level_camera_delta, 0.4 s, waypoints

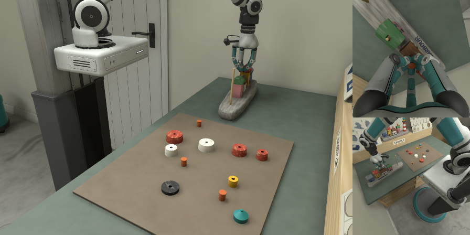R 295 325 1152, -1 100 0, 51 1 86, 9, tips 0 -11 145, 12 -4 146, 8 10 146, -7 11 146, -11 -3 146. Base. Camera 1292, 0 44 90, 100 -1 0

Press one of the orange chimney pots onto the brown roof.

R500517500501500500518t500525481i464511467m477469466r521470467l536512467 B500500500
